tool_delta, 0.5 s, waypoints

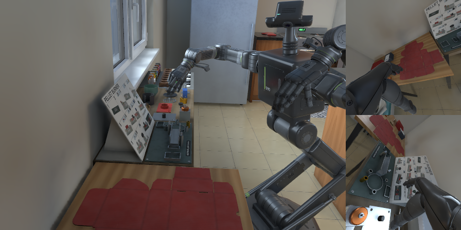R 17 462 1528, -36 93 2, -38 -13 -92, 96, tips 15 -12 123, 23 106 124, 6 106 125, -10 40 66, -21 39 60. L 365 295 866, 0 100 0, 96 0 28, 96, tips 15 12 123, 21 -106 124, 4 -106 125, -13 -107 122, -28 -104 102. Base. Camera 630, 1 36 93, 100 -2 0

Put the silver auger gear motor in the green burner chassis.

R547460483518538518500t500500500i500500500m500500500r500500500l501500501 L500500500 B500500500
